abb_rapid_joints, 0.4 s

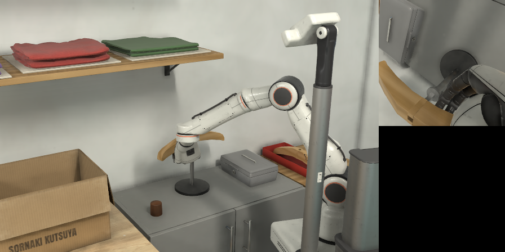R joints -51 27 96 -82 56 -112, 668 394 245, 100 6 -4, -2 -28 -96, 36, tips 20 38 176, 31 96 178, 5 95 178, -18 94 173, -39 94 155. Torso joints 487. Base. Camera -1252 820 983, 92 -22 -32, -23 -97 -1
MoveAbsJ [-50.9,26.9,96.4,-82.1,56.0,-111.6], vmax, fine, tool0;
g_MoveTo 35.9;
Set_thumb [20.0,38.3,176.1];
Set_index [30.8,96.0,177.9];
Set_middle [5.4,95.0,177.9];
Set_ring [-17.8,93.6,172.7];
Set_little [-39.0,93.7,154.8];
Set_torso [486.7];
Set_base [0.0,0.0,0.0];

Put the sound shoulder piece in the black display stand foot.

MoveAbsJ [-50.9,27.4,97.9,-84.8,54.3,-106.8], vmax, fine, tool0;
g_MoveTo 21.2;
Set_thumb [18.9,72.4,164.2];
Set_index [29.7,75.2,171.9];
Set_middle [5.9,86.0,175.0];
Set_ring [-17.0,89.0,171.3];
Set_little [-39.1,90.6,154.9];
